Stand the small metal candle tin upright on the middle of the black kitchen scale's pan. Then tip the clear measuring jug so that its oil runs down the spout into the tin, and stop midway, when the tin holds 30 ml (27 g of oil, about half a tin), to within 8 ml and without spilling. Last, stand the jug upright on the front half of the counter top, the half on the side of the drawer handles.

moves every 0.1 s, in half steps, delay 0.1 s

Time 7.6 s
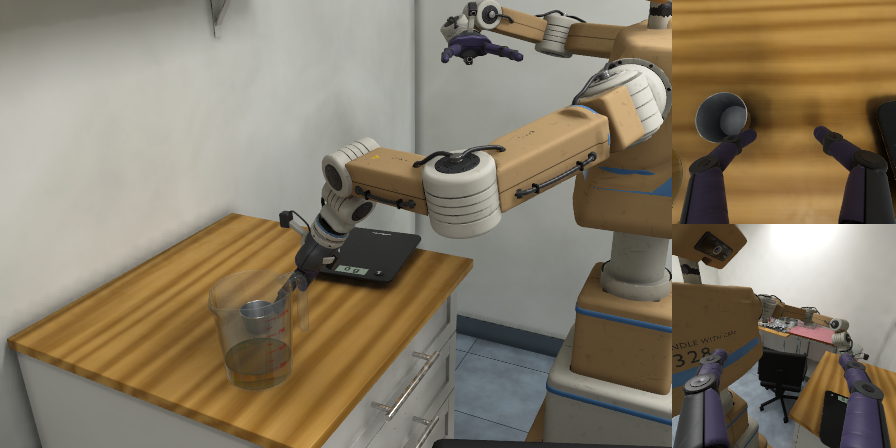C524 R568567602504507400400497496126t500426646i500574647e628569672 L471651512454585524545500589066t500543646i500461646e536582451

L502500501
hold
hold
hold
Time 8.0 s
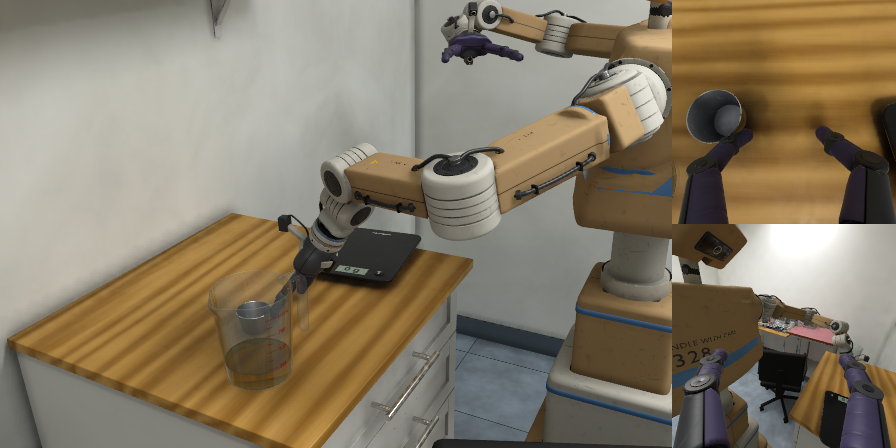C524 R568567602504507400400497496126t500426646i500574647e628569672 L471652512453585524545500589073t500545646i500456647e536583452

hold
L504494501
L504492501
L508486498
L513478495
L520462491
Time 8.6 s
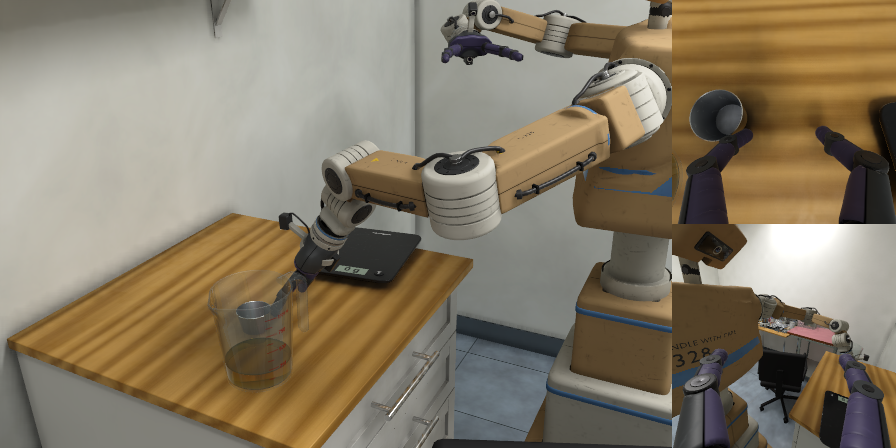C524 R568567602504507400400497496126t500426646i500574647e628569672 L472651512453585524545500589073t500545646i500456647e536583451

L526448489
L528430489
L524416490
L517406494e493460504
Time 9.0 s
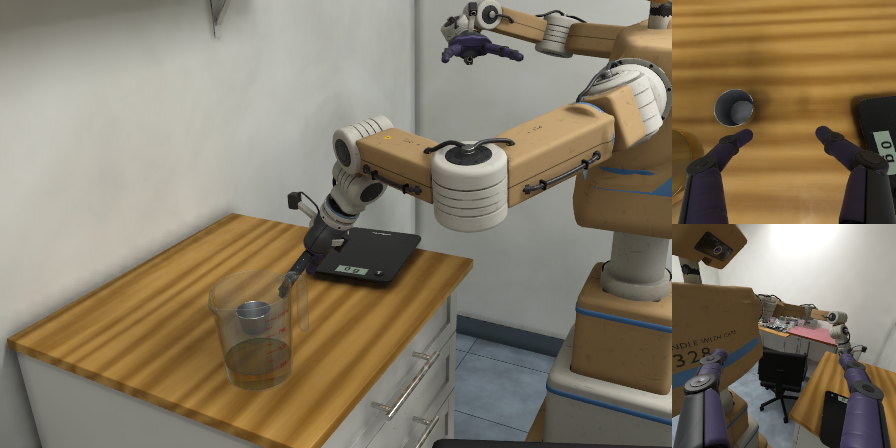C524 R568567602504507400400497496126t500426646i500574647e628569672 L476639509453585524545500589073t500545646i500456647e538578447

L512402497e488450511
L506398500e487444512
Re499498498 L504398501e488438518
L502402501e492438517
